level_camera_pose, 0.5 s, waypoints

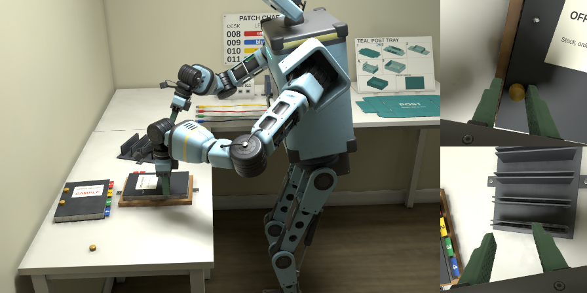R -212 707 1685, -40 90 -18, 2 21 98, 45. L -197 789 1334, 0 100 0, -3 0 100, 30. Base. Camera 1692, -1 43 90, 100 2 0
R447677671460590482502521598045 L451697584500600500497500600030 B500500500

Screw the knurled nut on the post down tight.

L451697584500600500432500573002
